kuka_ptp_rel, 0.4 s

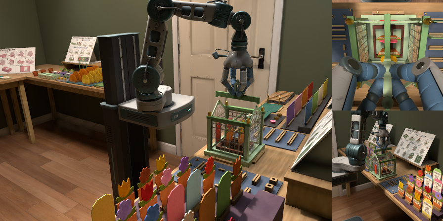R joints 62 -92 7 101 1 72 -17, 444 24 258, 0 -1 -100, 70 71 0, 13, tips 0 -16 155, 15 0 156, 0 16 156, -16 0 156. Torso joints 593. Base. Camera 868 -980 552, -58 75 -32, 80 60 -4

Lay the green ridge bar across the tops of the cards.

PTP_REL {A1 -0.01, A2 -0.03, A3 0.08, A4 0.27, A5 0.02, A6 -0.35, A7 0.03}
GRIP(0.0)
